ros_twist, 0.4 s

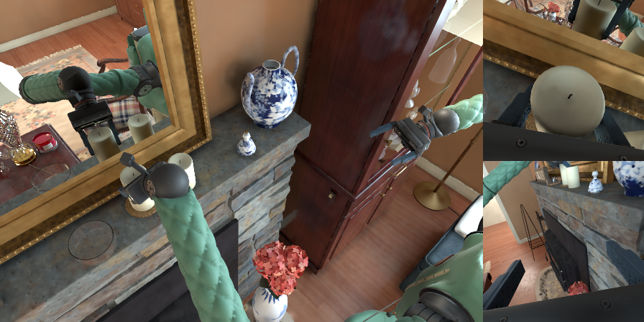R 494 -11 1413, 36 91 -21, 93 -36 4, 110. L 826 665 1479, 75 13 -64, 17 -99 0, 68. Camera 237 808 2219, 48 -42 -77, -65 -76 1

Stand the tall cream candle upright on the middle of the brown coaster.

right_twist: {linear: {x: 0.000, y: 0.001, z: 0.000}, angular: {x: 0.00, y: 0.00, z: 0.00}}
right_gripper: {position: 0.110}
left_twist: {linear: {x: -0.001, y: 0.001, z: -0.001}, angular: {x: 0.00, y: 0.00, z: 0.00}}
left_gripper: {position: 0.090}
